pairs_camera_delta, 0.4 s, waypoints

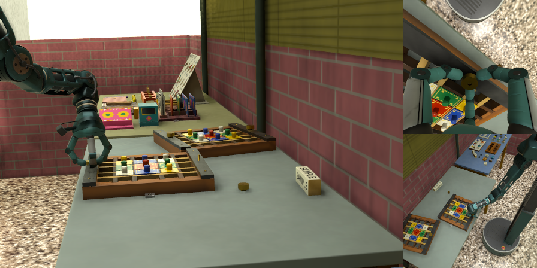R -316 94 1649, 3 98 19, -29 -17 94, 31, tips 0 -24 135, 20 11 136, -21 12 137. Base. Camera 438, -3 -98 -19

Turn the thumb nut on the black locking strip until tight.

position x=-1 y=+0 z=+0 rotation rx=-1.2 ry=-46.7 rz=-9.0 grip=+6 thumb thumb_x=+0 thumb_y=-2 thumb_z=+1 index index_x=+3 index_y=+3 index_z=+0 middle middle_x=-3 middle_y=+1 middle_z=-1 | base forward=+0 left=+0 turn_left=+0.0
